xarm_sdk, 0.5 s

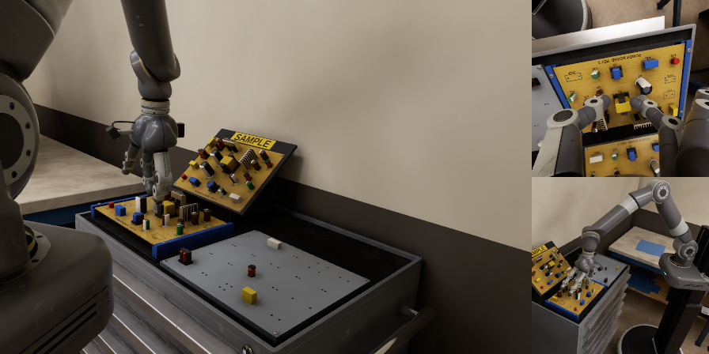R 634 146 91, 5 6 -100, 66 74 8, 32, tips 0 -28 176, 30 122 159, 0 26 178, -30 123 158. Base. Camera -177 -329 378, 93 25 -26, 27 -96 5
arm.set_servo_cartesian([633.5, 145.8, 90.8, 175.6, -0.3, 138.2])
arm.set_gripper_position(176)
arm.move_thumb(0.0, -28.4, 175.5)
arm.move_index(30.3, 122.2, 159.3)
arm.move_middle(0.0, 26.5, 178.0)
arm.move_ring(-30.3, 123.5, 158.2)
base.move(0.0, 0.0, 0.0)

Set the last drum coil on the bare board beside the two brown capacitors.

arm.set_servo_cartesian([570.3, 19.1, 90.7, 175.7, -0.4, 144.1])
arm.set_gripper_position(174)
arm.move_thumb(0.0, -27.7, 175.4)
arm.move_index(30.3, 125.6, 155.9)
arm.move_middle(0.0, 26.2, 177.9)
arm.move_ring(-30.3, 124.5, 157.1)
